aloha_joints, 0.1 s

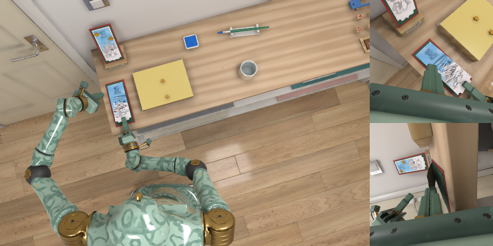R joints 49 -7 -95 70 -25 -82 -144, 512 153 27, 96 27 -7, -7 -2 -100, 0. L joints 57 45 -43 92 -134 81 -34, 609 241 116, 44 -40 -81, -67 -74 1, 0. Torso joints 305. Base. Camera 251 -137 1471, 16 0 -99, -2 -100 -1
[0.998, 0.786, -0.748, 1.605, -2.347, 1.420, -0.595, 0.00, 0.848, -0.118, -1.656, 1.224, -0.443, -1.425, -2.515, 0.00, 0.305, 0.000, 0.000, 0.000]

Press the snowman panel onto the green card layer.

[1.040, 0.658, -0.807, 1.411, -2.362, 1.371, -0.674, 0.00, 0.840, -0.124, -1.665, 1.193, -0.460, -1.414, -2.491, 0.00, 0.305, 0.000, 0.000, 0.000]
